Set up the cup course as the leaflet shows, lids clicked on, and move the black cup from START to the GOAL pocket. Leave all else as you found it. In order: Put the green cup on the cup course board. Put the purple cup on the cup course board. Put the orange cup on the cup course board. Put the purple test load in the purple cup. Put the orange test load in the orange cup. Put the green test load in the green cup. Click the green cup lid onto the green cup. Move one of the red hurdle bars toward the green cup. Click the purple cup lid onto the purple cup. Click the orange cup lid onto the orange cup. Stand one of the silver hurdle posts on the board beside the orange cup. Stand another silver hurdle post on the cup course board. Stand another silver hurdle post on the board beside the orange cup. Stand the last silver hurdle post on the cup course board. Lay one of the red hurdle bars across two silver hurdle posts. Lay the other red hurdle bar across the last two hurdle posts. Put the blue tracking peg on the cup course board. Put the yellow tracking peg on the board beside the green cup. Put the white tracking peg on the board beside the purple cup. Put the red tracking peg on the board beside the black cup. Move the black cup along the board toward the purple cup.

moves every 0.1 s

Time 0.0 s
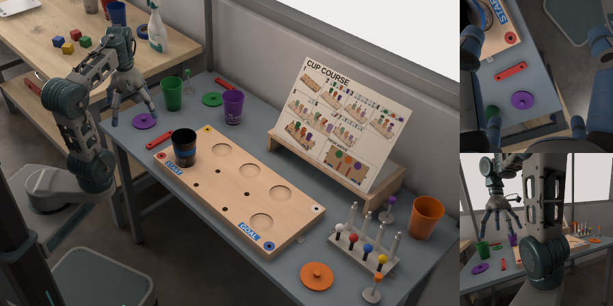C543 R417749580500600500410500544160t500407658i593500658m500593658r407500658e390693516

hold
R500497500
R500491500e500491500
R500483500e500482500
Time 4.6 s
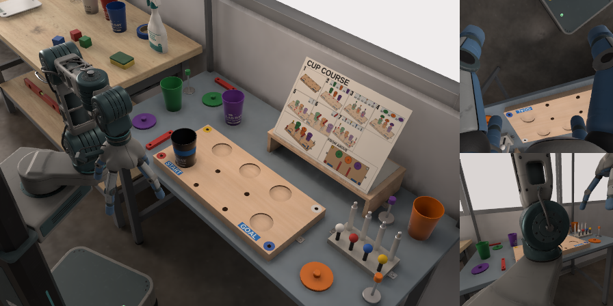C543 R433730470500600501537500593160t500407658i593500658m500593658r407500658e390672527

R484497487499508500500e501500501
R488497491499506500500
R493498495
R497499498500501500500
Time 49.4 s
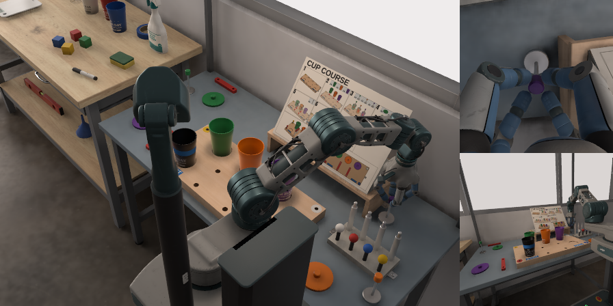C543 R630786511500600500517500599024t500479657i522500657m500522657r478500657e566698487

Rt500503500i497500500m500497500r502500500
Rt500504501i497500501m500497501r503500501
Rt500503501r497500502
Rt500499500i497500501m500497501r497500501
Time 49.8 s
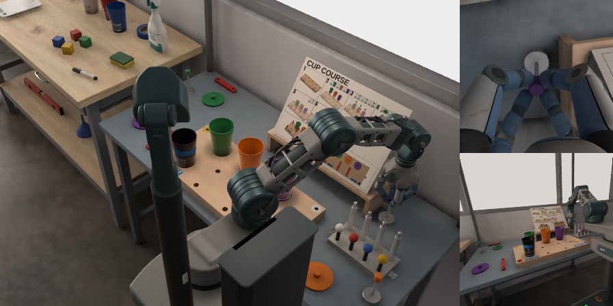C543 R630787511500600500517500599019t500481658i519500658m500520658r478500658e566699487

Rt500504498i496500498m500496498r505500498
Rt500509496i489500494m500488494r513500494
Rt500512495i486500492m500486492r516500493
Rt500510495
Rm500486492
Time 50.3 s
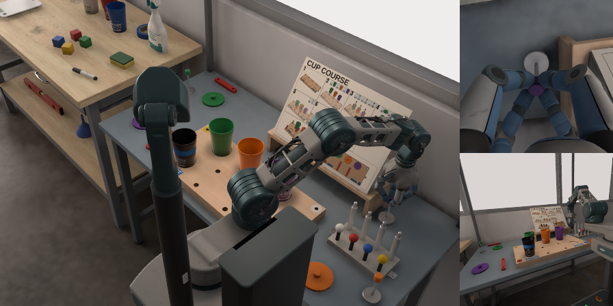C543 R630787511500600500517500599016t500483657i517500657m500518657r482500657e566699487

Rt500510495
Rm500485492
Ri486500492r514500493
R500494500i485500492m500484492
R500483500t500511495r515500493
R499468500t500512494i484500491m500483491r516500492
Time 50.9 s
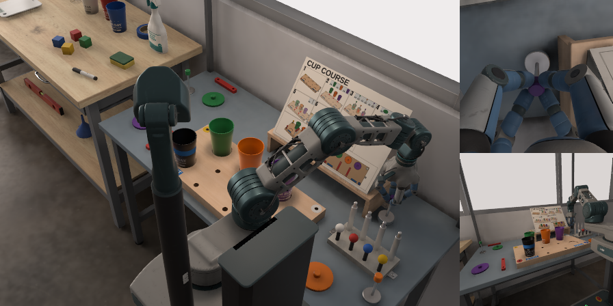C543 R630784511500600500517500599016t500483657i517500657m500518657r482500657e565698487

R499454500i483500490m500482490r517500491
R496448500t500513493i482500489m500480489r518500490
R492446499
R484448498i482500490
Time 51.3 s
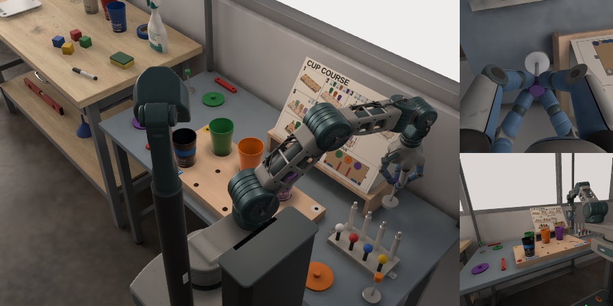C543 R629764511500600500517500599016t500483657i517500656m500518657r482500656e561692485

R476452497
R468458498
R460465499
R453474499
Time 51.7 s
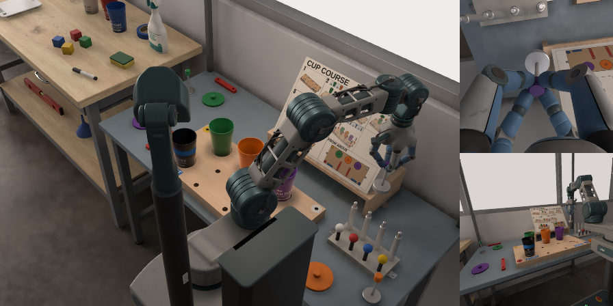C543 R616746510501600500517500599016t500483657i517500656m500518657r482500656e548683484

R449481501
R447488503e455482492
R446494506
R446498508
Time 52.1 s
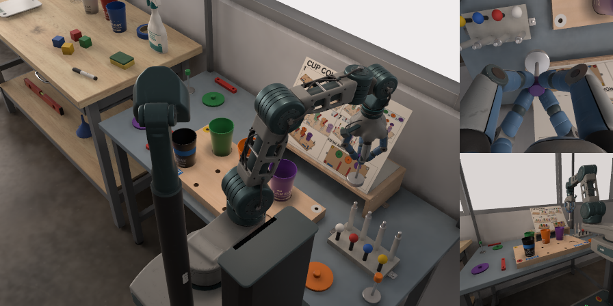C543 R594741511501600500517500599016t500483657i517500656m500518657r482500656e528675481

R446501512
R447503515
R449503516
R450502519
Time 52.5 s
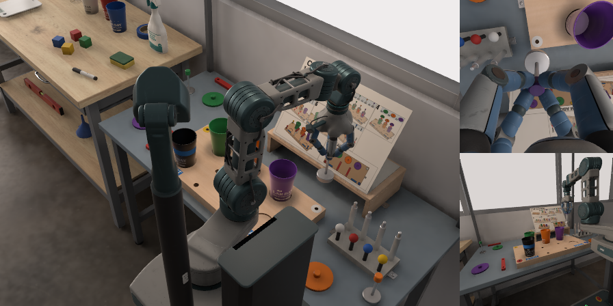C543 R572742517501600500517500599016t500483657i517500656m500518657r482500656e510672479

R450502521
R452503523
R454503525
R462502523
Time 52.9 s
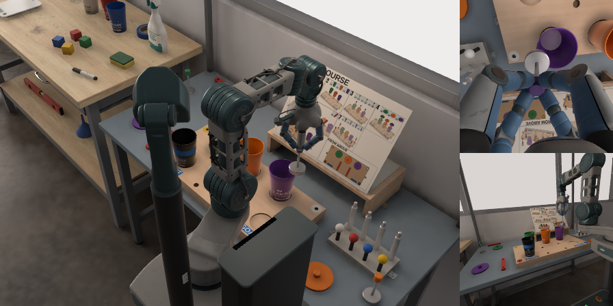C543 R552744527501600500517500599016t500483657i517500656m500518657r482500656e499672479

R473501517
R485500510
R494499504
R498499501
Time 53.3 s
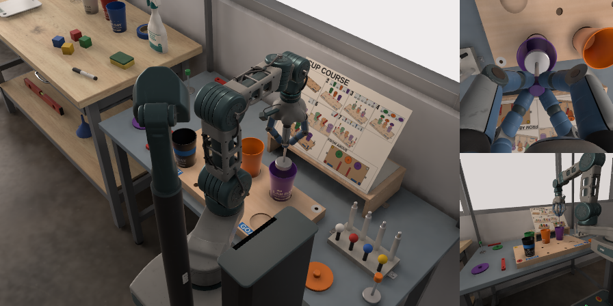C543 R544744533500600500517500599016t500483657i517500656m500518657r482500656e495672479

hold
Rt500512494m501480488
R501501500
R500509500
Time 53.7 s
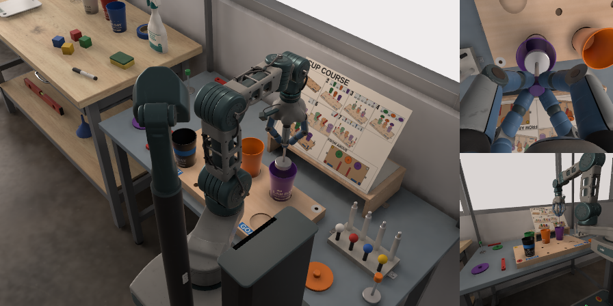C543 R544744533500600500517500599016t500483657i517500656m500518657r482500656e496672479

R500520500
R500528500
R500532499
R499533499
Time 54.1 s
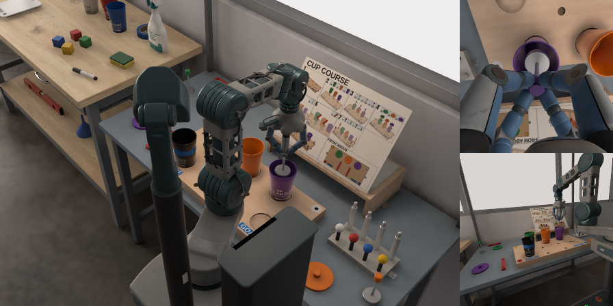C543 R544756533500600500517500599016t500483657i517500656m500518656r482500656e497672481

R499534500
R500533500
R500531500
R500524500m501479488
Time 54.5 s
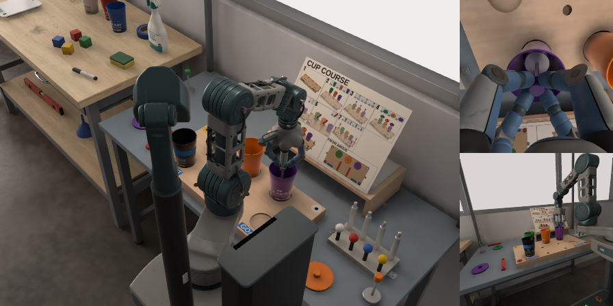C543 R544770533500600500517501599016t500483657i517500656m500518656r482500656e501672485

R499517500
R500512499
R500509499m501479488
Rm501479488
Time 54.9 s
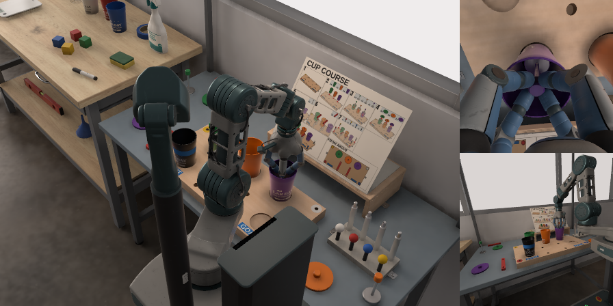C543 R544777532500600500517500599016t500483657i517500656m500518656r482500656e503673488

R500501500m501479488
Rm501479488
Rm501479488
Rm501479488
Rt500506498i491500496m501489495r509500496
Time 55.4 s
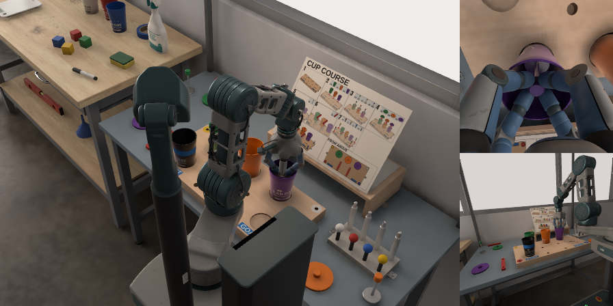C543 R544777532500600500517500599016t500483657i517500656m500518656r482500656e503673488

Rt500499500i499500500m500499500r501500500
Rt500498500i502500500m500502500r498500500
Rt500497500i503500500m500503500r497500500
hold
